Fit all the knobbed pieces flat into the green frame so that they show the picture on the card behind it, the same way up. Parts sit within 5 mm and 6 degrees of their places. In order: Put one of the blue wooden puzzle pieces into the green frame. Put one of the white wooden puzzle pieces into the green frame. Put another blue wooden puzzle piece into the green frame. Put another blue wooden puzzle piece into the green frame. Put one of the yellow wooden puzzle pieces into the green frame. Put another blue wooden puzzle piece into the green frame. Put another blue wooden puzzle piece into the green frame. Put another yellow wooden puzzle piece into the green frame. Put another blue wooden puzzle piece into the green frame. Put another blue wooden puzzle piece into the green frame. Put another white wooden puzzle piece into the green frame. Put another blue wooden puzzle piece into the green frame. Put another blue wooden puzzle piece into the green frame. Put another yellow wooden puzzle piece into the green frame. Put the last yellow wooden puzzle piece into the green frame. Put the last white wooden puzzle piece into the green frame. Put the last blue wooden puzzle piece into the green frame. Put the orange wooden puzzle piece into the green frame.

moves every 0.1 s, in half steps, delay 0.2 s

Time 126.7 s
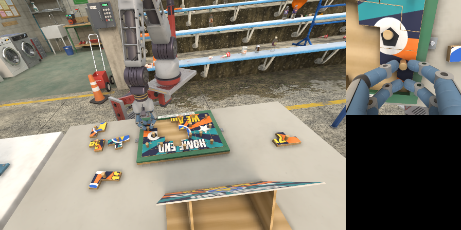C537 R456621399498600500402498478013t518486647i518515647m482508644r482491644e467473437

R471462492t500492500i500509500m500514502r500487502
R455476490500502500500i500505500
R436488485
R421496483500504500500r500497500
R411500478m500502500
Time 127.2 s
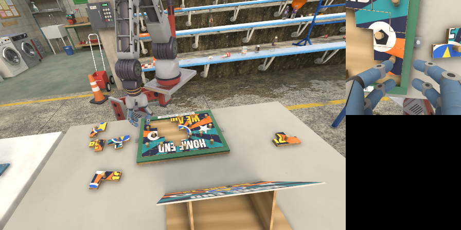C537 R449613397498600500402498479034t518475647i518525647m482523647r482477646e465469443

R407500478500502500500m500501500
R407500478499502498500
R405502479499504498500
R405502479
R407500478500502500500
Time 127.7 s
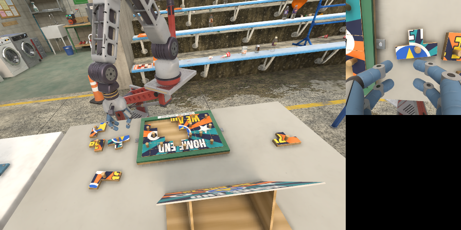C537 R428613392499600500402499481034t518475647i518525647m482525647r482475646e454473441

R411500478500502500500
R419502481500504500500
R433508484
R447514487
R464524491
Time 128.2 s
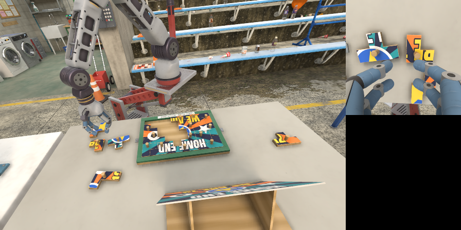C537 R403613387501600500401500485034t518475647i518525647m482525647r482475646e441480438

R477526496
R491520499
hold
hold
hold
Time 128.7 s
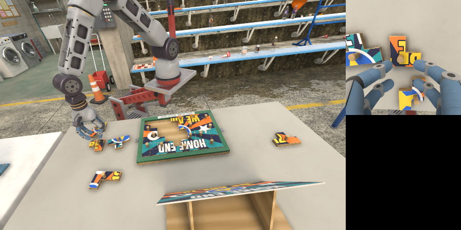C537 R396618386500600500401500485034t518475647i518525647m482525647r482475646e435485436

R506516498t500503500i500498500m500498500r500501500
R510530498t500506500i500494500m500495500r500505500
R508530499t500509500i500491500m500491500r500508500
R502518499t500508500i500489500m500490500r500511500
R500510500t500506500i500494500m500495500r500510500
Rt500505500i500494500m500495500r500505500
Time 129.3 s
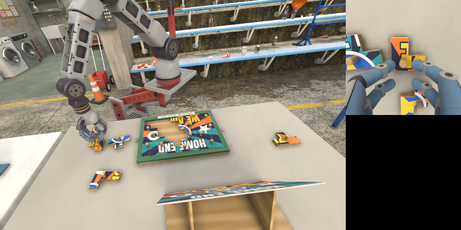C537 R398622385500600500401500485026t518479647i518521647m482522647r482477646e434488433

Rt500502499i500497499m500498499
Rt500506497i500491496m500492497r500506497
Rt500510495i500485493m500487494r500512494
Rt500512495i500483493m500486494r500514494
Ri500484493r500509496
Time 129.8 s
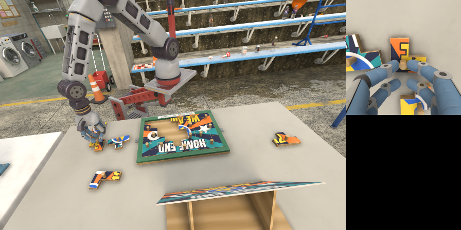C537 R398624385500600500401500485010t518487647i518513647m482512646r482488646e434488433

R500498500
R500488500i500484493
R500474500
R503454501500498500500
R508440503500492500500
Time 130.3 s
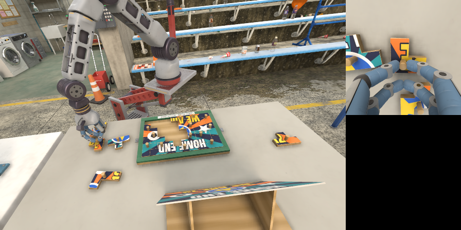C537 R398622385500600500401500485008t518488646i518512646m482506643r482494643e434488433

R518440506500478500500
R529452508500462500500
R541470511500442500500
R550482512500430500500
R559494512500424500500
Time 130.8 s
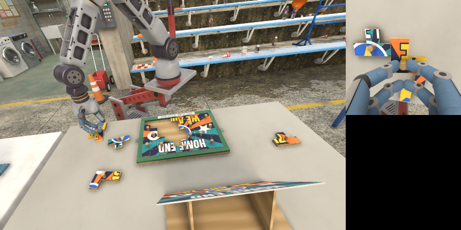C537 R402609386500600500406500466008t518488646i518512646m482506643r482494643e440480439

R562498514500422500500
R565500512499422498500
R565500512499424498500
R567500511499424498500
R569500511500422500500
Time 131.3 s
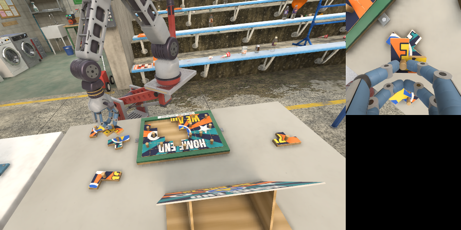C537 R418608390500600499449500414008t518488646i518512646m482506643r482494643e449474442

R571500510500422500500
R573500509502422499500
R573500509501424497500
R575500508499424498500
R575500510499422498500
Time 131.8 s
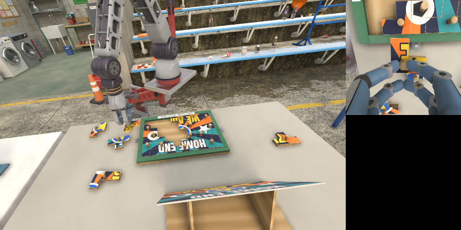C537 R434608392500600500508500400008t518488646i518512646m482506643r482494643e458470444

R578500511500422500500
R581500512502422499500
R581498514501424497500
R581500514501424497500
R582500516499424498500
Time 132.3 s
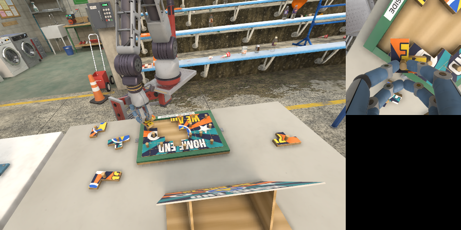C537 R456608395500600501574501433008t518488646i518512646m482506643r482494643e468467445

R580500515500422500500
R573500515500424500500
R562506514502436499500
R548510513501452497500
R532518509499474498500
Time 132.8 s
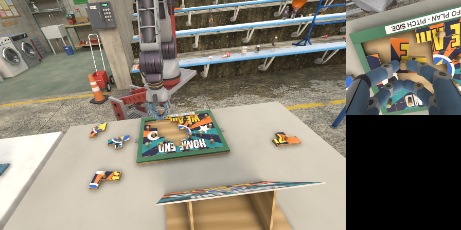C537 R476608399499600502600501494008t518488646i518512646m482506643r482494643e478465447

R518524506499490498500
R508530503
R503532501500500500500
R500522500
hold
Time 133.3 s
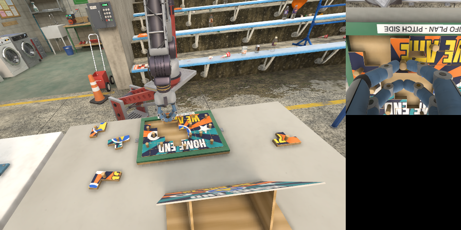C537 R482614400500600502599500512008t518488646i518512646m482506643r482494643e482467443

hold
hold
R500506500502498499500
R501514502502496499500
R499518503502496499500
R499518503
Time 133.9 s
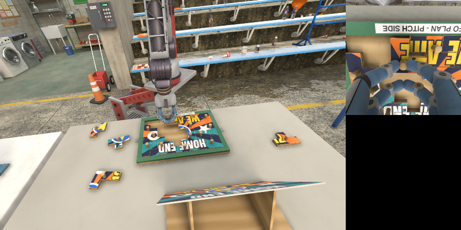C537 R482616400500600502599500512008t518488646i518512646m482506643r482494643e482469440

R499516498
R500514500
R503510503
R507506508
hold
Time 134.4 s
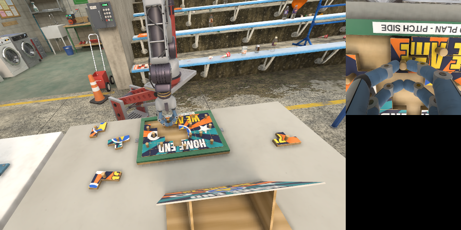C537 R482620400500600503599499514008t518488646i518512646m482506643r482494643e482471436

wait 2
Rt500508497i500488495m500494498r500506498
R499502498t500503499i500496498m500498499r500502499
Rt500499500i500501500m500501500r500499500
hold
R500498500t500499500m500501500r500499500
R500490500t500499500i500501500
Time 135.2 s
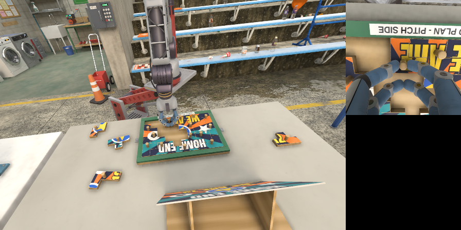C537 R483621401500600503599499514010t518487646i518513646m482506644r482493644e482472436

R496472500t500497500i500503500m500503500r500497500
R487458501t500493500i500507500m500508501r500492501
R470462501500498500500t500491500i500509500m500514502r500486502
R452474500500496500500t500493500i500508500m500513502r500487502
R430488498500496500500t500496500m500509502r500491502
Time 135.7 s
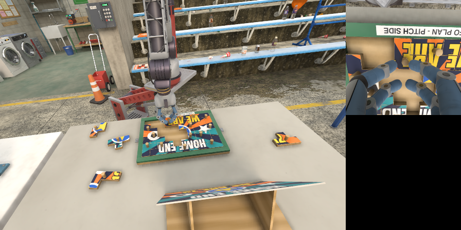C537 R482616401500600503599499514018t518482647i518517646m482511644r482489644e482469441

R414496501500494500500m500505501r500495501
R403502501500494500500
R399500501498494501500m500502500
R397500501499494503500r500499500
R396500499499494503500
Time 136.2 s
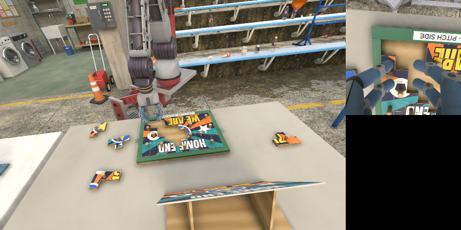C537 R461613401501600502598499518034t518475647i518525646m482524646r482476646e472467444

R398500499
R399500501498496501500
R399500501498494501500
R396500499498494501500
R396500499501494502500
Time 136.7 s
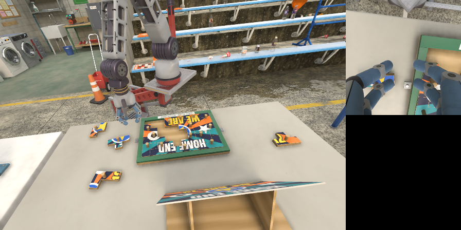C537 R434613402500600501597499523034t518475647i518525646m482525646r482475647e458470445

R397500501501494502500
R398500499498494501500
R398500499498494501500
R403500501498494501500
R412500502
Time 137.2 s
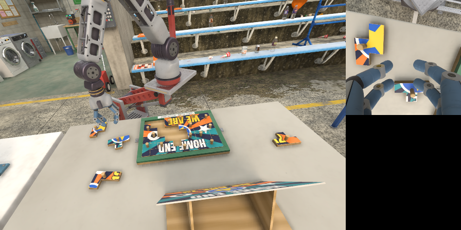C537 R410613402500600501596500528034t518475647i518525646m482525646r482475647e444474446

R426508500501496502500
R442516500501496502500
R461524501
R476526499
R490520497
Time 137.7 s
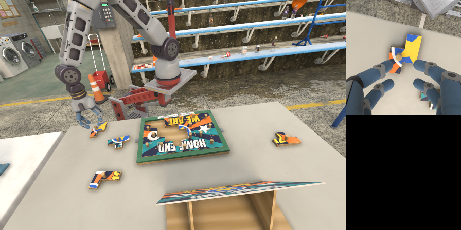C537 R388615402500600500595500532034t518475647i518525646m482525646r482475647e432480445

hold
hold
hold
R504516500t500504500i500497500m500497500r500503500
R506530500t500507500i500493500m500493500r500507500
R506530500t500510500i500490500m500490500r500510500
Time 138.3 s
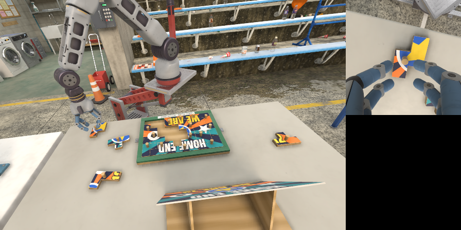C537 R386618402500600500595500532034t518475647i518525646m482525646r482475647e429483444

R503518501t500510500i500489500m500489500r500511500
R500510500t500505500i500495500m500495500r500505500
Rt500503500i500495500m500495500r500505500
Rt500503498i500495498m500496498r500505498
Rt500508496i500489495m500490495r500510495
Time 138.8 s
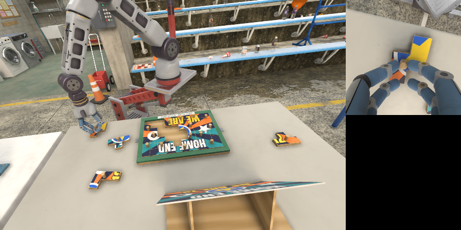C537 R387623402500600500595500532012t518487647i518514647m482515647r482486647e428486442

Rt500511495i500484492m500486493r500514493
Ri500485493m500489495r500510495
Rt500511496r500508497
R500498500i500485494m500492497
R500488500
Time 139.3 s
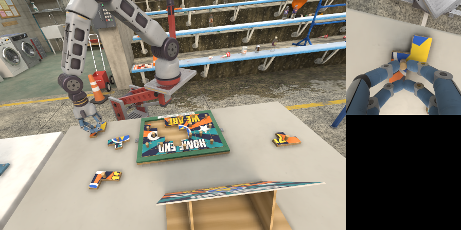C537 R387624402500600500595500532008t518488646i518512646m482506643r482494643e428486442

R502472499
R506452500
R513440499500504500500
R529442497500514500500
R549452493499526498500
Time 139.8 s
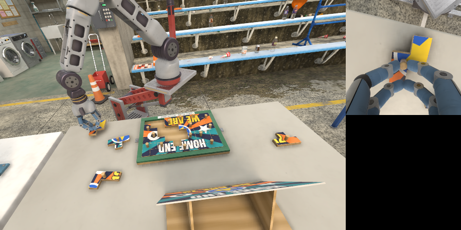C537 R388618402500600500595500532008t518488646i518513646m482506643r482494644e430483444

R569468489499536498500
R583482487500544500500
R597494488500548500500
R601498489500550500500
R604500490501550497500
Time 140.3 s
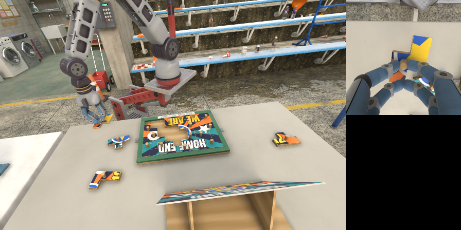C537 R401608400500600500600500508008t518488646i518513646m482506643r482494644e441474447

R603500488501550497500
R602500491500550500500
R602500491500550500500
R603500492499550498500
R605500492499550498500
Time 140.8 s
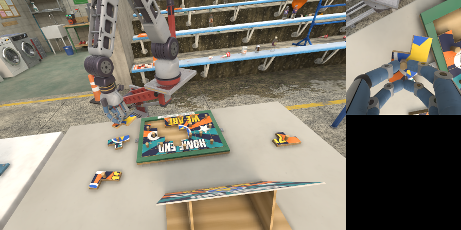C537 R425608397500600500595500469008t518488646i518513646m482506643r482494644e455469446

R605500492500550500500
R605500493500550500500
R604500494499550498500
R604500494499548498500
R599500494499548498500
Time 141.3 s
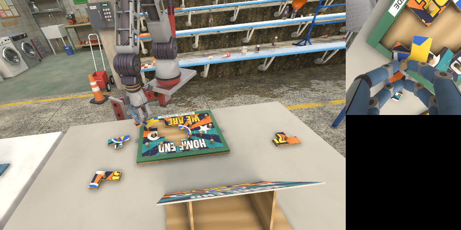C537 R454608394499600499569501428008t518489646i518513646m482506643r482494644e469467446

R591500495500548500500
R575504497500542500500
R559510497501532497500
R540518499501518497500
R525524498499508498500
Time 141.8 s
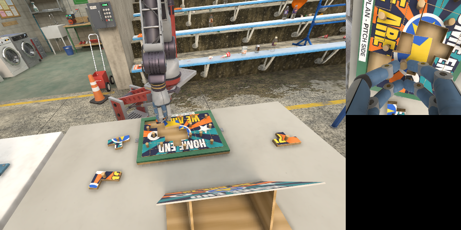C537 R477608393498600499538500407008t518489646i518513646m482506643r482494644e481466445

R513530499
R504532500
R500522500
hold
hold
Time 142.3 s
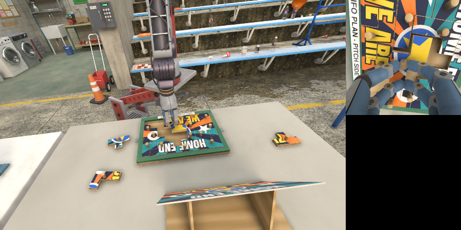C537 R485615393499600499527500404008t518489646i518513646m482506643r482494644e484470439

hold
R500506500498502501500
R502512499
R502518499499502503500
R500518500
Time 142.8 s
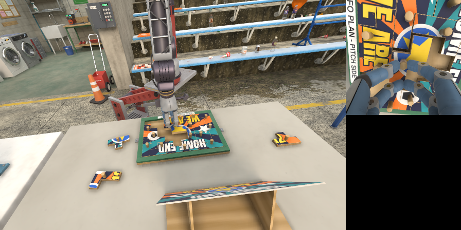C537 R485616393499600499526499403008t518489646i518513646m482506643r482494644e484470438

R500516500
R498514501
R502510506
R506504508
R505500507
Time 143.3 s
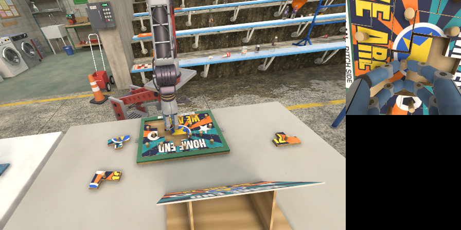C537 R485620393498600498525499403008t518489646i518513646m482506643r482494644e484473435

hold
hold
hold
R500502500t500505498i500492497m500496498r500504498
Rt500499500i500499500m500499500r500501500
R500502500i500501500m500501500r500499500
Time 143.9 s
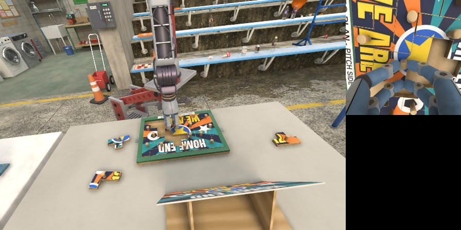C537 R486621394498600498525499403008t518489646i518513646m482506643r482494644e485473435

hold
R500498500t500499500i500501500m500501500r500499500
R500490500m500501500r500499500
R496472500t500495500i500505500m500505500r500495500
R486458497t500492500i500508500m500511502r500489502
R467462494500498500500t500490500i500510500m500514502r500485502
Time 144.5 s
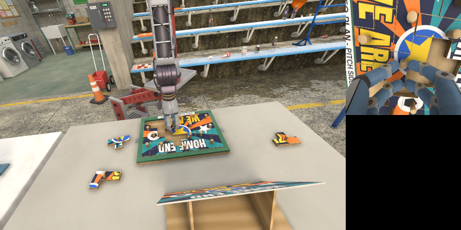C537 R486620394498600498525499403013t518486646i518515647m482508644r482492644e485472435

R448476489i500506500m500512502r500488502
R425488485500498500500
R408496482502498499500m500504501r500496501
R397502480502496499500
R393502477
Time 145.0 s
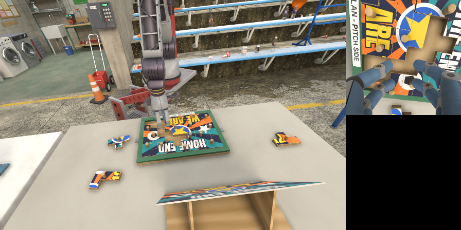C537 R473613391498600498527499404033t518475646i518525647m482524646r482477646e479469441

R390500480500496500500
R390500480
R389500478500498500500
R391500478500496500500
R397500480
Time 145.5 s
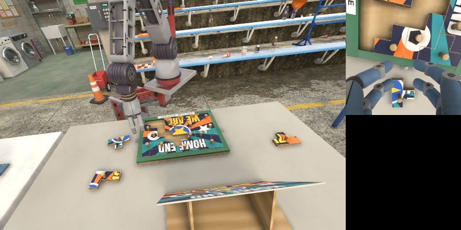C537 R448613387499600499529500404034t518475646i518525647m482525647r482475647e464472438

R406502482
R422508484500498500500
R439516488
R459524491501498502500
R474528495
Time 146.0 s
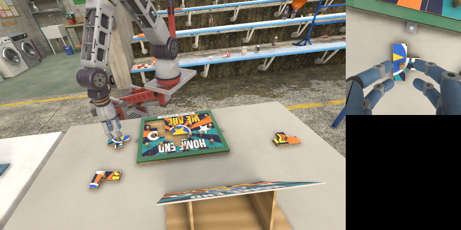C537 R421614382500600500532500405034t518475646i518525647m482525647r482475647e450478435

R488518498
hold
hold
R504516500t500501500i500498500m500498500r500502500
R508530499t500505500i500495500m500495500r500506500
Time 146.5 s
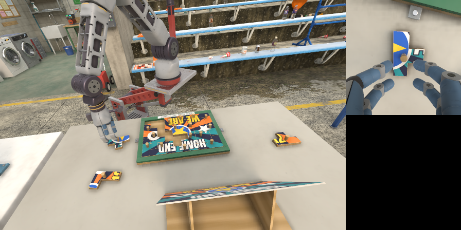C537 R416618381500600500532500405034t518475646i518525647m482525647r482475647e446482432

R506532500t500508500i500491500m500491500r500509500
R503518501t500510500i500489500m500489500r500511500
R500508500t500505500i500495500m500495500r500506500
R500504500t500505500i500495500m500495500r500506500
Rt500502500i500496499m500496499r500504499
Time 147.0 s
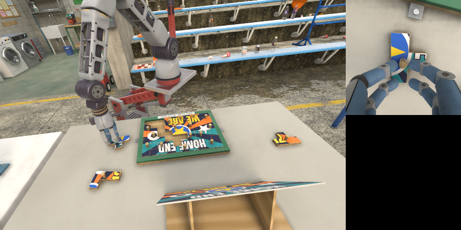C537 R417623381500600500532500405018t518483647i518517647m482517647r482483647e445485430

Rt500506498i500491497m500491497r500509497
Rt500509496i500485494m500486494r500513494
Rt500511495i500484492m500486493r500514493
Rt500512495i500483493m500489495r500511495
R502498499i500484493
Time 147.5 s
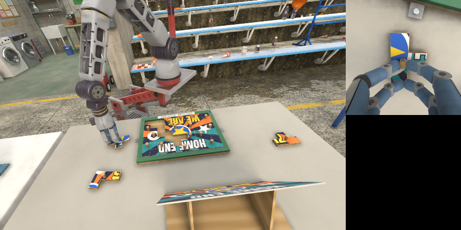C537 R417624381500600500532500405009t518487646i518512646m482506644r482494644e445485430

R502488499
R502474499
R504452500
R513438499
R532440500499502498500
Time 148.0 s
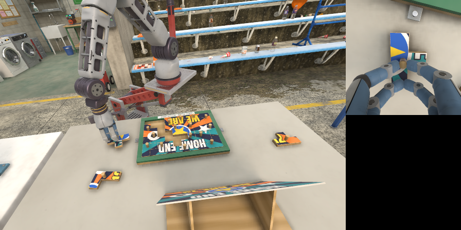C537 R418620381500600500532500405008t518488646i518512646m482506644r482495644e446484431

R553454498499504498500
R574470496500506500500
R588482494502508499500
R601492493502508499500
R605498493500508500500
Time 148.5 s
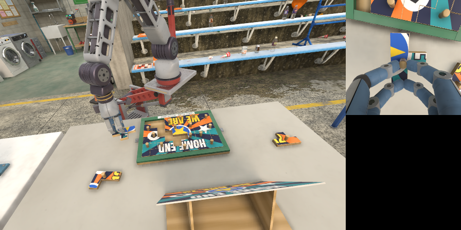C537 R430608380500600500529500404008t518488646i518512646m482506644r482495644e454475437

R608500495500508500500
R608500495499508498500
R610500494499508498500
R608500495499508498500
R601500493500506500500
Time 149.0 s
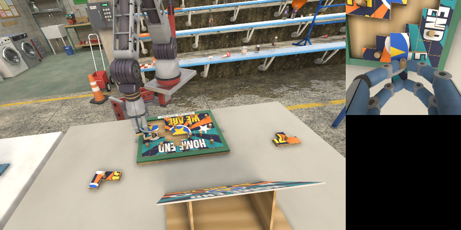C537 R457608378500600500522500402008t518488646i518512646m482506644r482495644e468472437

R593500494502506499500
R576506497501506497500
R559510497499506498500
R540518497
R525524498
